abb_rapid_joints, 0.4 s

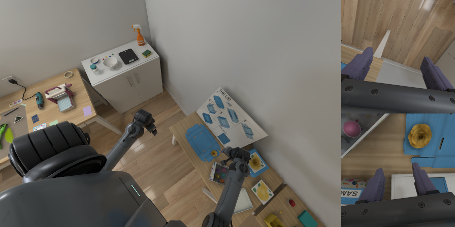R joints 14 2 -8 70 -14 -76 23, 528 -201 70, 12 0 -99, 4 100 0, 54. L joints -29 -4 9 129 5 -100 -15, 259 296 181, 0 0 -100, 0 100 0, 94. Torso joints 727. Base. Camera 202 42 936, 29 28 -92, 71 -71 0
T_ROB_R: MoveAbsJ [14.3,2.4,-7.8,69.7,-13.5,-76.3,22.9], vmax, fine, tool0;
T_ROB_R: g_MoveTo 54.1;
T_ROB_L: MoveAbsJ [-28.8,-4.1,9.2,129.0,4.9,-99.9,-14.9], vmax, fine, tool0;
T_ROB_L: g_MoveTo 94.0;
Set_torso [726.7];
Set_base [0.0,0.0,0.0];

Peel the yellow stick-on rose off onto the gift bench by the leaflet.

T_ROB_R: MoveAbsJ [11.7,1.9,-12.9,70.8,-10.6,-74.7,25.2], vmax, fine, tool0;
Set_base [0.0,-0.2,0.0];
